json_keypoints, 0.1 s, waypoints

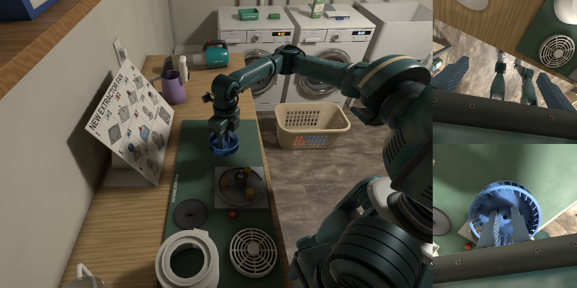R 438 -361 120, 1 0 -100, -77 -64 -1, 20. L 449 172 261, 0 0 -100, 0 -100 0, 110. Base. Camera 605 225 709, -17 -69 -70, -97 25 -2
{"right": {"points": [436.6, -361.6, 240.1, 453.6, -348.3, 120.4, 422.7, -374.3, 119.9]}, "left": {"points": [449.1, 171.7, 381.3, 449.2, 106.7, 261.3, 449.0, 236.7, 261.3]}, "base": [0.0, 0.0, 0.000]}

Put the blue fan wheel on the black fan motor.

{"right": {"points": [421.2, -290.0, 264.3, 434.0, -280.1, 144.4, 409.9, -300.4, 144.3]}, "left": {"points": [449.1, 171.9, 381.3, 449.3, 106.8, 261.3, 449.0, 236.8, 261.2]}, "base": [-0.1, 0.0, 0.000]}
